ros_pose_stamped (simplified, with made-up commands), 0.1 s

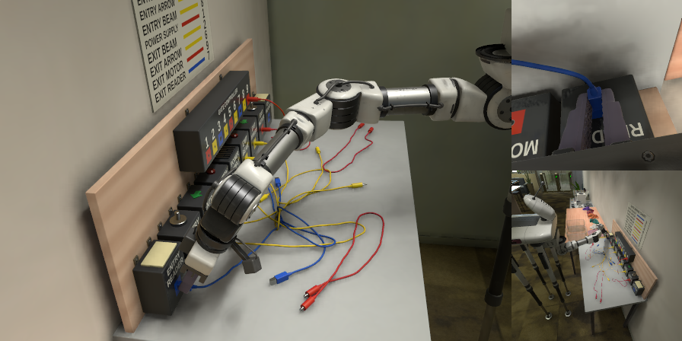R 839 430 56, 51 0 -86, 0 100 0, 13. Base. Camera 513 1053 643, 24 -85 -47, -97 -23 -8
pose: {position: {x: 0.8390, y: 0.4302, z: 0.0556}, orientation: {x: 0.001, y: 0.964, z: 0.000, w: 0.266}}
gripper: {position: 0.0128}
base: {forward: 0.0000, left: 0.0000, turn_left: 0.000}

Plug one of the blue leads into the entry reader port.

pose: {position: {x: 0.8378, y: 0.4299, z: 0.0556}, orientation: {x: 0.002, y: 0.964, z: 0.000, w: 0.265}}
gripper: {position: 0.0278}
base: {forward: -0.0002, left: 0.0001, turn_left: 0.000}
